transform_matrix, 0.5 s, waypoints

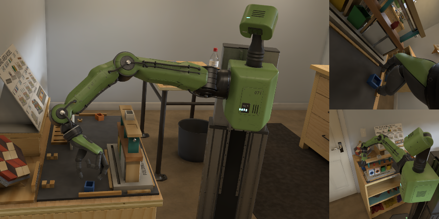R 427 -530 67, 34 6 -94, -18 98 0, 46, tips 15 17 124, 24 77 126, 6 77 125, -10 40 67. Base. Camera 1450 -221 701, -94 -7 -34, -11 99 8
matrix: -0.925 -0.176 0.337 0.427 -0.167 0.984 0.057 -0.530 -0.342 -0.003 -0.940 0.067; gripper: 0.046; thumb: 0.015 0.017 0.124; index: 0.024 0.077 0.126; middle: 0.006 0.077 0.125; ring: -0.010 0.040 0.067
base: 0.000 0.000 0.000

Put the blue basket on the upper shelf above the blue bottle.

matrix: -0.925 -0.176 0.337 0.427 -0.167 0.984 0.058 -0.531 -0.342 -0.002 -0.940 0.030; thumb: 0.015 0.016 0.124
base: 0.000 0.000 -0.001
